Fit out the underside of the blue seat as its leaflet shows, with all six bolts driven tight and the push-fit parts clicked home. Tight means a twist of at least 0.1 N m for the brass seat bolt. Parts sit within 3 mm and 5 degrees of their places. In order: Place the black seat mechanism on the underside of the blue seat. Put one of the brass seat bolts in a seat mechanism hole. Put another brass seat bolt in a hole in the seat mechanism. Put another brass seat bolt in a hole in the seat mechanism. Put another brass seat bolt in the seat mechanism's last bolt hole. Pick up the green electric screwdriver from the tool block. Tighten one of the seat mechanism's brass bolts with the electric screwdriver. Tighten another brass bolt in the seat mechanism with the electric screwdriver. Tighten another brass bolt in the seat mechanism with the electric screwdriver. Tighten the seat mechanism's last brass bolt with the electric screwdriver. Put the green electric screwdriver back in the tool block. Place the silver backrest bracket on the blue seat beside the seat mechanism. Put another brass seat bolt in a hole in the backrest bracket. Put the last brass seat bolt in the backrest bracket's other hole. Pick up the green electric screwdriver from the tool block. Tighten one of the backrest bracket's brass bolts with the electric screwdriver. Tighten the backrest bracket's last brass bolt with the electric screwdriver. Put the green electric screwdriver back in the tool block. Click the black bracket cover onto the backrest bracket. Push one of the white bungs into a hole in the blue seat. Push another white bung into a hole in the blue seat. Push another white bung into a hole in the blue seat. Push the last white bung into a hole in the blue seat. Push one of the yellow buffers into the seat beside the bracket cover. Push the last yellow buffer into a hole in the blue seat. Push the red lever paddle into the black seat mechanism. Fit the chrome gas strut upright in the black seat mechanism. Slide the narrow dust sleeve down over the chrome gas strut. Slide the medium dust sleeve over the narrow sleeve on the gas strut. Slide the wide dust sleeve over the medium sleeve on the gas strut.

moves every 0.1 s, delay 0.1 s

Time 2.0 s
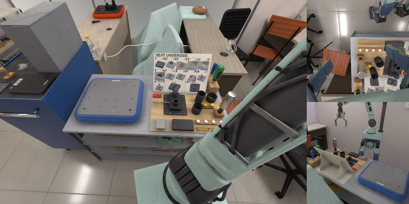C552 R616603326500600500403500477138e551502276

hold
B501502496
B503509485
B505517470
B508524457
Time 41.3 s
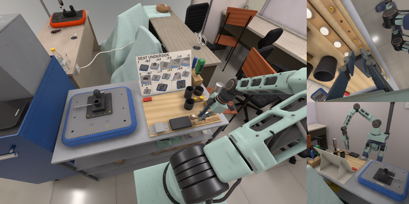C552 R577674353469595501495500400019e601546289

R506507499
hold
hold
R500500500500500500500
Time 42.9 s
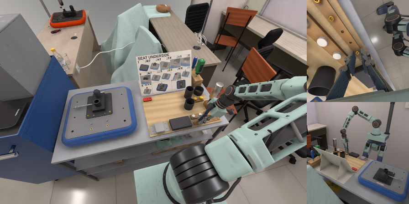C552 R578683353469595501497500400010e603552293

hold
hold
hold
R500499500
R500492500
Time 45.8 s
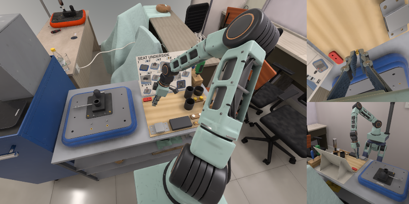C552 R496666378472596500497499400009e554538331

R447496516501500499500
R447496517e464510516
R448497516
R447497517
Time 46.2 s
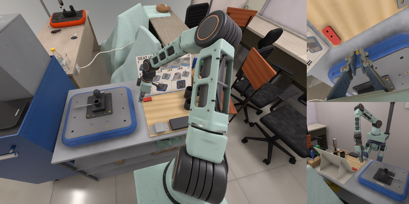C552 R473665385473596500498500400009e539542338

R447497516
R448497516501500500500
R448498517
R447498517501500499500
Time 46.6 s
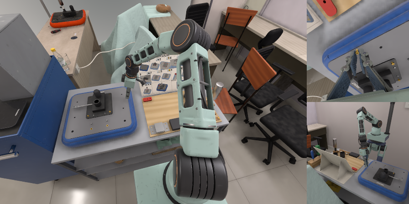C552 R450663392474596500498500400009e521550343

R447499516
R449499515
R455500514
R465502512
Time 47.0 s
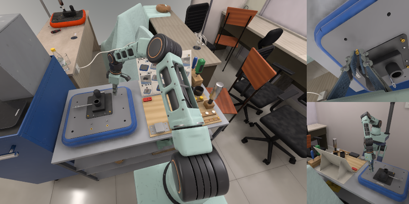C552 R428663399475597500498500400009e503562344

R475504508
R488503504
hold
R500499500
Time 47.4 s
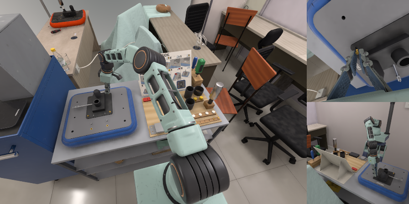C552 R419664402475597501498500400009e497567343

hold
R499501500
R500505501
R500509501
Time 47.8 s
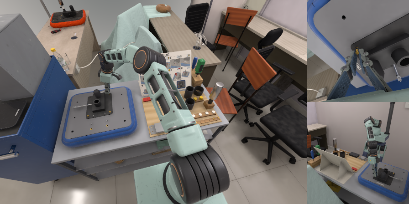C552 R419664402474597501498501400009e497568343

R500510500500500501500
R500508500
R501507500
R500507500
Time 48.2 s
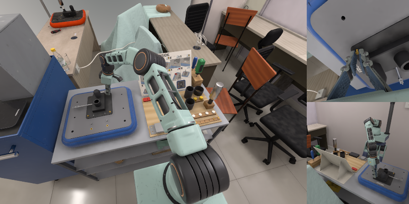C552 R419668402474596501498501400009e497570344

hold
hold
R501501500500500500510
hold
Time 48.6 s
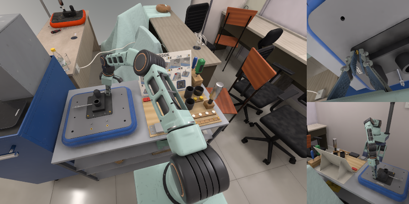C552 R419670402473596501498501400009e497570344

hold
hold
R500498499
R501486499
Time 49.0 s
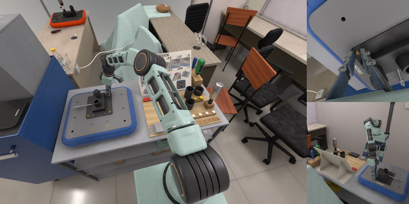C552 R419670402473596501498501400019e497570344

R505474499
R523479493500501501500
R543492486499502501500e544466501
R553499483499503502500
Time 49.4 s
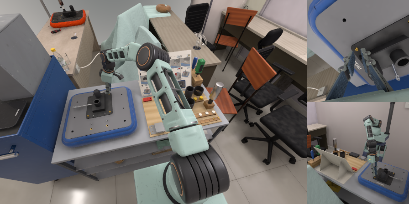C552 R426662400473596502497501400020e508558344

R554501482500503502500
R553503481499502502500
R552503482499502501500
R553504482499502501500
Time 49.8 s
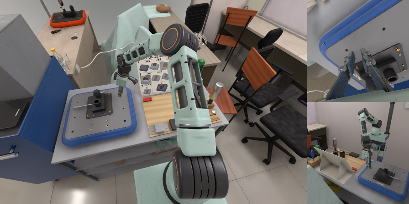C552 R449663392470595503493501400020e527546341

R553504482499503501500
R553505482499503502500
R552504483499502502500
R553504482499502501500
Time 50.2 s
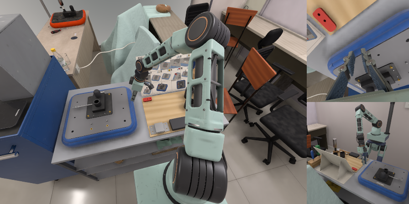C552 R472665384467594504488501401020e545539335

R551504482500502501500
R551505483500502502500
R552505483500503502500
R552505483499503501500
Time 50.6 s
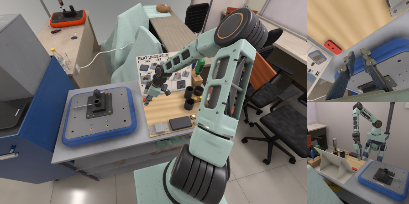C552 R494666377465593506485501401020e562537326

R553505482499502501500
R553505482500502502500
R552505482500503502500e542508470
R551506482500503501500
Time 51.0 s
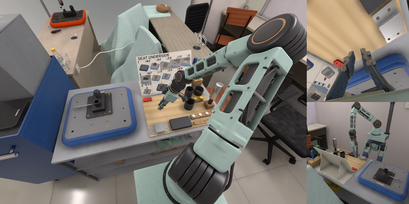C552 R517668369462592508481501402020e580538314

R551506483500502501500
R551506483500502502500
R552506483500503502500
R553506482500503502500
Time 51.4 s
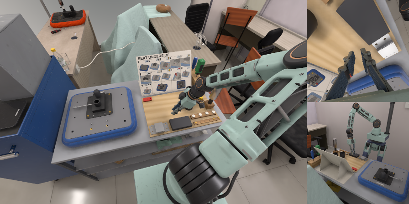C552 R540671362460591510477501403020e595543299

R552506483500503501500
R550507483500502501500
R544507485500502501500
R534508488500502501500
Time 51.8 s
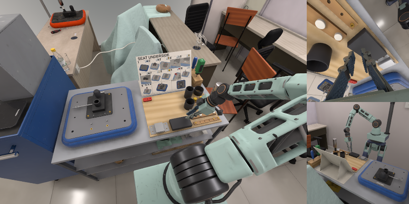C552 R562673354458590512473500404020e605549284

R523508492
R512505496
hold
hold
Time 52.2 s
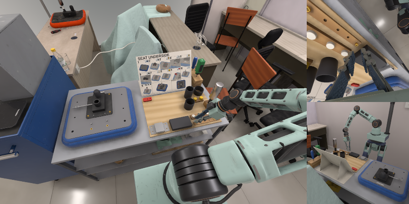C552 R570676351457590513472500404020e607551280

hold
R500509500
R501517499
R500517499
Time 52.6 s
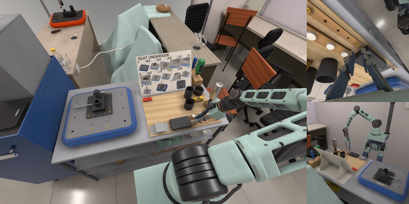C552 R570678351458590513472500404020e608553281

R500513500500501500500
R500507500
hold
hold
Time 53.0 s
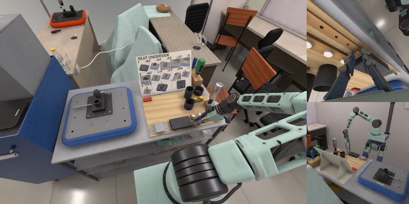C552 R570683351458590513471500404020e609556283

R500500500500500500480
hold
hold
hold
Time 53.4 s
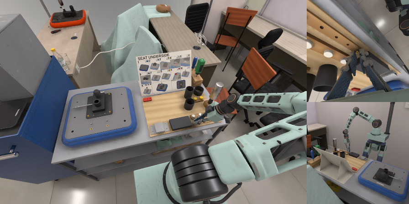C552 R570683351458590513471500404010e609556282

hold
hold
R500499500
R500493500
R500485500
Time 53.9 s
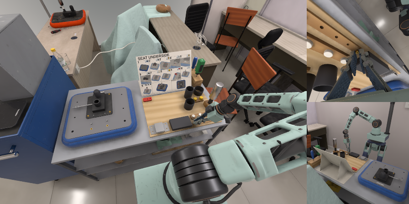C552 R570682351458590513471500404009e608555282

R500480500
R500481500
R500488500
hold
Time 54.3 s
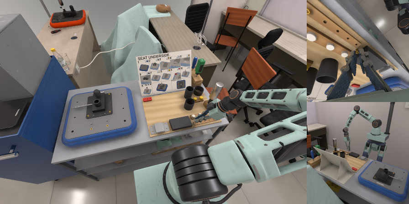C552 R570674351458590513471500404009e607550280

hold
R500500500
R498498501
R489492503
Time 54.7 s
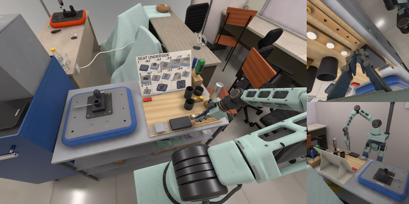C552 R570674351458590513471500404009e607550279

R477487506
R463486509
R454489511499499499500
R449491512
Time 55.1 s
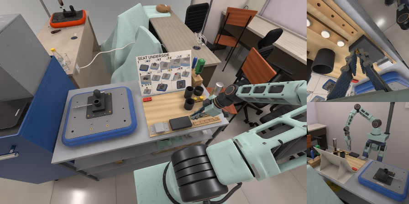C552 R558669354458590513471500404009e600542287

R448491512
R448490512
R449490512
R448491512500500500500
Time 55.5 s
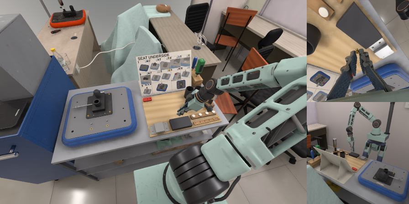C552 R536665359459590512472499404009e590536300

R448491512
R449491512
R449491512500500500500
R449491512
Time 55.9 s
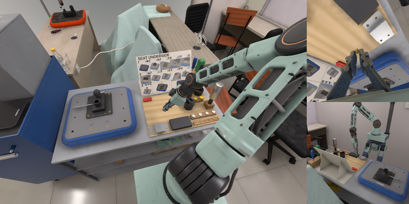C552 R513661364460591511471499404009e575531312

R448491512
R449491512500500500500
R448490513
R449490512
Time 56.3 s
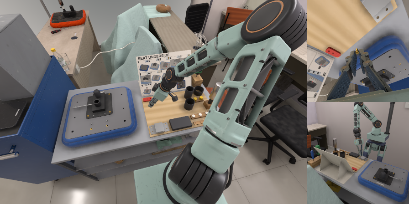C552 R494658369460591511472499404009e562528319

R450491512500500500500
R448491513
R448491512
R448490512
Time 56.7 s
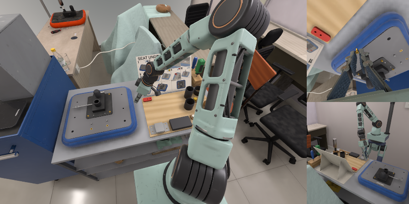C552 R469654375461591510472498404009e541528326

R449490512500500500500e465506510
R448491512e465508510
R448491512e464509508
R448491512501500499500e464510507
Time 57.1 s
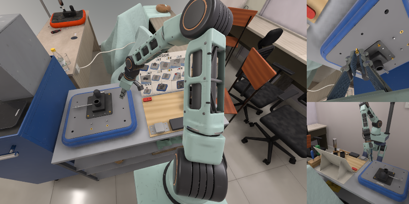C552 R446650380461592509472498404009e525531331

R448490512e463513507
R448490513500500500500e463515506
R449491513
R448491512
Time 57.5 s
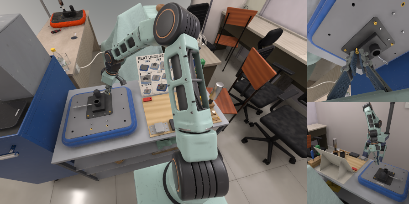C552 R424645385462592509472498404009e509538334

R448491512501500500500
R448491512
R450495512
R454510511
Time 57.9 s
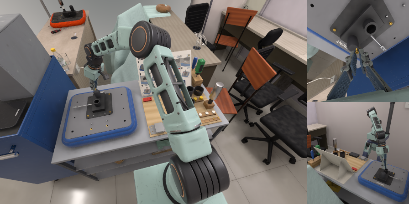C552 R401642390463592508473498404009e491550334

R461527510501500500500
R475539507
R488542504
R496537503
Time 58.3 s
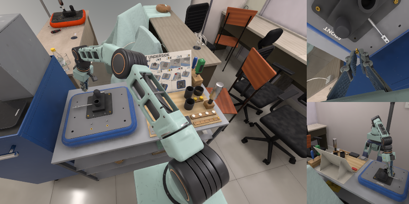C552 R387654393463593508473498404009e479568334

R499528502500500500500
R500515501
hold
hold
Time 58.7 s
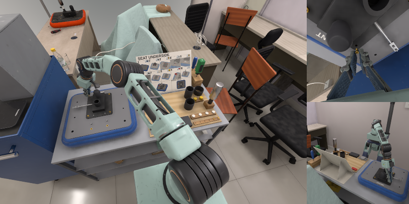C552 R386664394463593508473498404009e478573335

hold
R500506500
R500510500
R500511500
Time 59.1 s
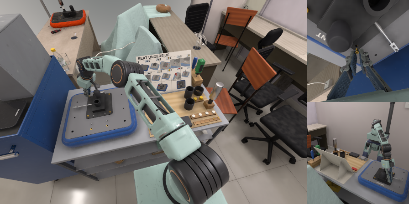C552 R386665394463593508473498404009e477574335

R500508500
R500507500
R500506500
R500504500
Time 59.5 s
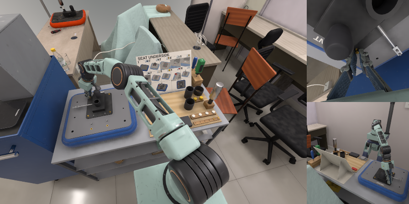C552 R386669394463593508473498404009e477576335

hold
hold
R500501500500500500510
hold
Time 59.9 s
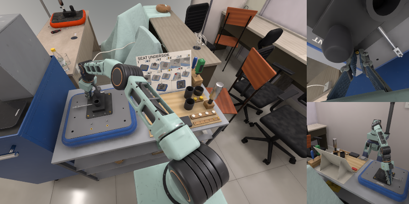C552 R386669394463593509473498404010e477576335

hold
hold
R500492500
R500478500
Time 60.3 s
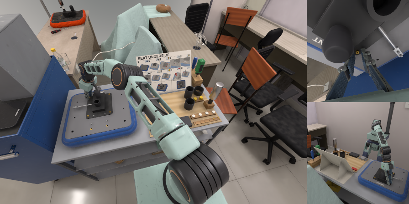C552 R386669394463593509473498404020e477576335

R506463502500502501500
R516456505501505501503
R529458509501507501507
R538465511500508501500
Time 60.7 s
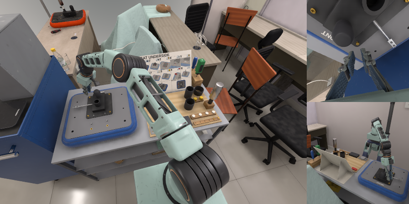C552 R391654395463592512468499405023e484559335

R545472513500508501504e538464503
R549477514500507501500e540469502
R550482515500507501503
R550485515500507501500
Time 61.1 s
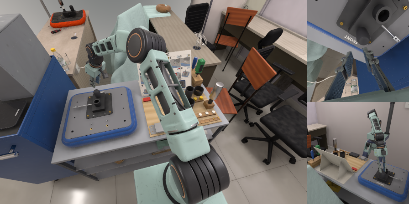C552 R411642401462591517457499410032e501544335

R551487515500508501504
R552488516500508501500
R552490516500507501504
R552492516500507501500
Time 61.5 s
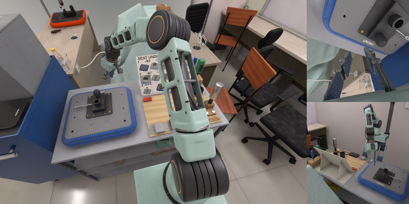C552 R431637407463590522448499415038e512537334

R552492516501507501504
R553493516501508501500
R553493515501508500504
R553494516501508500500
